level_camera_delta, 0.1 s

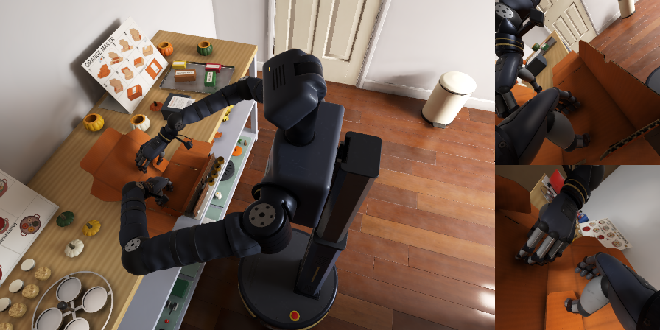R -432 1038 757, -36 93 -7, -62 -29 -73, 54, tips 15 12 124, 21 81 125, 4 82 125, -12 82 122, -28 84 109. L -367 1084 640, -1 100 1, -31 1 -95, 56, tips 15 -12 124, 21 -83 126, 5 -82 125, -12 -82 122, -27 -84 109. Base. Camera 1951, -3 81 59, 100 3 0

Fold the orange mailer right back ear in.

R491509501499503501499t500502500i500499500m500500500r501499500l499500500 L501513499499501500485t498492500i500501500m500502500r500500500l500500500 B500500500
